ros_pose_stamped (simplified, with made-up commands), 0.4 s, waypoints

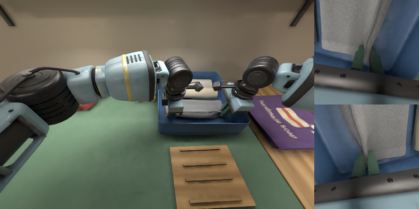R 552 -279 40, 14 5 -99, 99 0 14, 7. L 548 -66 38, 13 -5 -99, -99 -1 -13, 13. Base. Head 0 45. Camera 225 0 415, 71 0 -71, 0 -100 0
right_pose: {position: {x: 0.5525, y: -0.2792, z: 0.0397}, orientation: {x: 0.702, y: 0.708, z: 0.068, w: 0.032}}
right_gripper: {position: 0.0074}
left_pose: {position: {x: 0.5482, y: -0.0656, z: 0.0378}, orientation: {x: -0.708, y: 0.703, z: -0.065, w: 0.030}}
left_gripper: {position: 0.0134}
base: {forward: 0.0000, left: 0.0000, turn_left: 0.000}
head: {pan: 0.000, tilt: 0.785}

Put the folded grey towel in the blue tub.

right_pose: {position: {x: 0.5441, y: -0.2793, z: 0.0406}, orientation: {x: 0.704, y: 0.708, z: 0.053, w: 0.017}}
right_gripper: {position: 0.0294}
left_pose: {position: {x: 0.5412, y: -0.0657, z: 0.0387}, orientation: {x: -0.709, y: 0.703, z: -0.052, w: 0.017}}
left_gripper: {position: 0.0342}
base: {forward: -0.0001, left: 0.0001, turn_left: 0.000}
head: {pan: 0.000, tilt: 0.782}
